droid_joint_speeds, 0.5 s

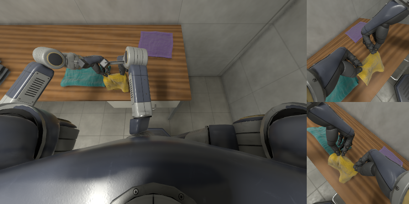R joints -87 57 71 90 -34 -72 -10, 444 167 957, -10 24 -97, 93 38 0, 0, tips 14 46 124, 22 50 126, 4 59 126, -12 59 120, -28 49 109. L joints 83 66 -89 107 80 -60 2, 444 251 957, -10 -24 -97, -93 38 0, 1, tips 14 -36 124, 21 -51 126, 4 -54 125, -12 -48 121, -27 -49 109. Torso joints 610. Base. Head 0 69. Camera 89 3 1445, 36 0 -93, 0 -100 0

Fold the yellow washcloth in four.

[0.13, -0.01, 0.02, -0.16, 0.06, 0.05, -0.02, 1.00, 0.000, 0.000, 0.000, 0.000, 0.000, 0.000, 0.000, 0.000, 0.000, 0.000, 0.000, 0.000, 0.000, 0.000, 0.000, -0.13, -0.04, -0.01, -0.18, -0.01, 0.02, -0.05, 1.00, 0.000, 0.000, 0.000, 0.000, 0.000, 0.000, 0.000, 0.000, 0.000, 0.000, 0.000, 0.000, 0.000, 0.000, 0.000, 0.000, 0.000, 0.000, 0.000, 0.00, 0.00]
